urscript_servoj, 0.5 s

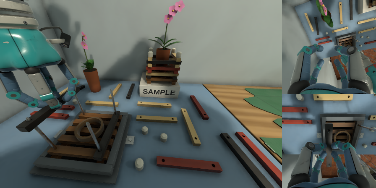R joints 105 15 -92 88 103 -70 -105, 382 59 125, 1 1 -100, -97 -25 -1, 20, tips 0 -17 122, 17 0 122, 0 17 123, -17 0 122. L joints 111 28 -80 55 -70 98 -38, 537 62 328, 0 0 -100, 0 -100 0, 43, tips 0 28 123, 28 0 123, 0 -28 123, -28 0 123. Torso joints 433. Base. Head -25 33. Camera 158 -38 245, 76 -35 -54, -42 -91 0
servoj([1.8258, 0.2705, -1.6110, 1.5348, 1.7942, -1.2270, -1.8299]) # right
rq_move(214) # right
set_thumb([0.000, -0.017, 0.122]) # right
set_index([0.017, 0.000, 0.122]) # right
set_middle([0.000, 0.017, 0.123]) # right
set_ring([-0.017, 0.000, 0.122]) # right
servoj([1.9448, 0.4802, -1.4042, 0.9578, -1.2144, 1.7175, -0.6719]) # left
rq_move(167) # left
set_thumb([0.000, 0.028, 0.123]) # left
set_index([0.028, 0.000, 0.123]) # left
set_middle([0.000, -0.028, 0.123]) # left
set_ring([-0.028, 0.000, 0.123]) # left
set_torso([0.433])
set_base([0.000, 0.000, 0.0000])
set_head([-0.4357, 0.5748])

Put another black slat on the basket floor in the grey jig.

servoj([1.7352, 0.2054, -1.6968, 1.4879, 1.7112, -1.1384, -1.8187]) # right
rq_move(244) # right
set_thumb([0.000, -0.003, 0.115]) # right
set_index([-0.001, -0.002, 0.113]) # right
set_middle([-0.002, -0.005, 0.110]) # right
set_ring([0.003, -0.002, 0.111]) # right
servoj([1.9425, 0.4804, -1.4048, 0.9600, -1.2151, 1.7153, -0.6711]) # left
rq_move(166) # left
set_thumb([0.000, 0.029, 0.123]) # left
set_index([0.029, 0.000, 0.123]) # left
set_middle([0.000, -0.029, 0.123]) # left
set_ring([-0.029, 0.000, 0.123]) # left
set_torso([0.434])
set_base([0.000, 0.000, -0.0003])
set_head([-0.4340, 0.5741])
